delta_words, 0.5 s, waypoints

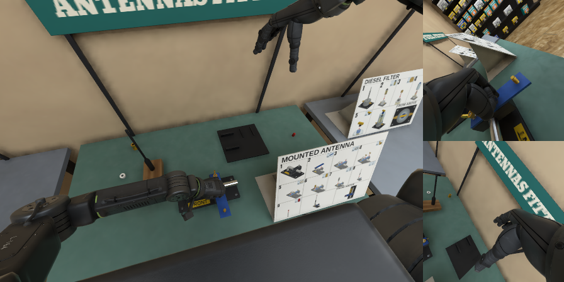R 140 192 361, -1 100 0, -63 0 78, 81, tips 13 -10 103, 18 89 104, 3 90 105, -11 90 102, -24 88 86. L 24 611 178, 16 99 4, -96 16 -24, 0, tips 18 -37 67, 14 -45 106, 5 -37 63, -8 -34 55, -19 -33 50. Base. Head -14 55. Camera 711, 0 82 57, 100 0 0

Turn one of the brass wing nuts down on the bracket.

R left 1t500500500 L left 15 up 1 away 6 tipaway 0t499500500i500505499m500500500r500500500l501501500 B500500500
